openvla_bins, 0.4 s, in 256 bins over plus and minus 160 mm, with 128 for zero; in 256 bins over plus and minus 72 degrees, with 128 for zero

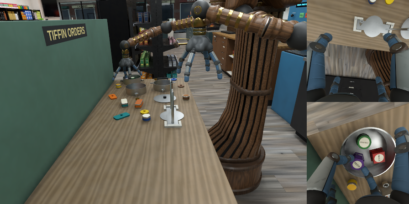R -231 -219 1847, 4 93 37, 47 31 -83, 39, tips 0 -29 179, 135 0 167, 0 29 179, -134 0 167. L 219 -142 1010, 5 92 38, -78 -20 59, 195, tips 0 110 179, 110 0 179, 0 -110 179, -110 0 179. Base. Camera 537, -5 -93 -38

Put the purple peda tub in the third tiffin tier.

128 134 130 128 128 128 31 128 128 128 128 128 128 128 128 128 128 128 128 128 128 128 128 128 128 255 128 128 128 128 128 128 128 128 128 128 128 128 128 128 128
